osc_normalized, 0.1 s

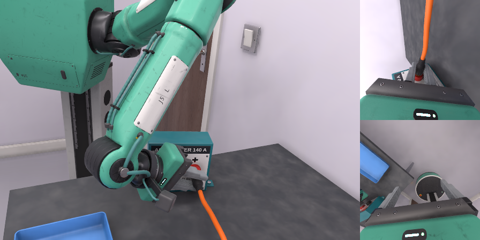R 569 103 236, 0 0 -100, 0 -100 0, 110. L 420 550 61, -60 64 -47, 16 -48 -86, 21. Base. Camera 913 589 430, -89 -16 -43, -21 97 8

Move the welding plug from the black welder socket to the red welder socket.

[0.000, 0.000, 0.000, 0.000, 0.000, 0.000, -1.00, -0.011, -0.008, 0.001, 0.000, 0.000, 0.000, 1.00, 0.000, 0.000, 0.000]
